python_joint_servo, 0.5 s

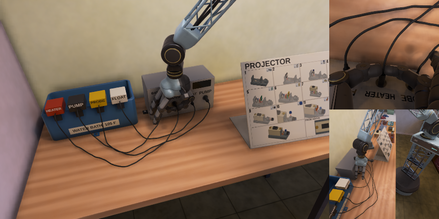R joints 34 56 28 92 -48 39 -27, 779 -218 54, 7 -11 -99, 69 73 -3, 1, tips 0 -15 157, 30 101 173, 0 9 158, -30 99 175. Torso joints 615. Camera 403 504 617, 42 -71 -56, -88 -47 -7
arm.servo_j([0.600, 0.980, 0.495, 1.609, -0.834, 0.684, -0.466])
arm.gripper.move(0.001)
arm.move_thumb(0.000, -0.015, 0.157)
arm.move_index(0.030, 0.101, 0.173)
arm.move_middle(0.000, 0.009, 0.158)
arm.move_ring(-0.030, 0.099, 0.175)
torso.move(0.615)

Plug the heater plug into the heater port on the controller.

arm.servo_j([0.601, 0.982, 0.500, 1.608, -0.831, 0.691, -0.476])
arm.gripper.move(0.000)
arm.move_thumb(0.000, -0.002, 0.149)
arm.move_index(0.030, 0.095, 0.176)
arm.move_middle(0.000, -0.013, 0.144)
arm.move_ring(-0.030, 0.098, 0.175)
